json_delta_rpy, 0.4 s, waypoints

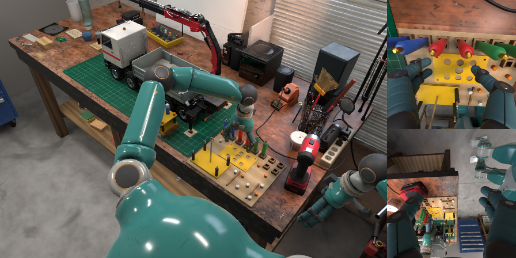R 360 -191 989, 4 33 -94, -99 12 0, 110, tips 0 -64 146, 12 63 147, -12 63 147. L 555 145 874, 0 2 -100, -12 -99 -2, 76, tips 0 47 145, 12 -46 147, -12 -46 147. Base. Camera -227 -184 1735, 60 41 -69, 57 -82 0

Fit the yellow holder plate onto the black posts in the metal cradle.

{"right": {"position": {"x": 0.1, "y": -0.1, "z": 0.1}, "thumb": {"thumb_x": 0.0, "thumb_y": -0.2, "thumb_z": -0.1}, "index": {"index_x": 0.0, "index_y": -0.4, "index_z": 0.4}, "middle": {"middle_x": 0.0, "middle_y": -0.4, "middle_z": 0.4}}, "left": {"position": {"x": -1.5, "y": 2.1, "z": -26.4}, "rotation": {"roll": -0.8, "pitch": -1.0, "yaw": 0.0}, "grip": 0.61, "thumb": {"thumb_x": 0.0, "thumb_y": 0.1, "thumb_z": -0.1}, "index": {"index_x": 0.0, "index_y": -0.4, "index_z": 0.0}, "middle": {"middle_x": 0.0, "middle_y": -0.4, "middle_z": 0.0}}}
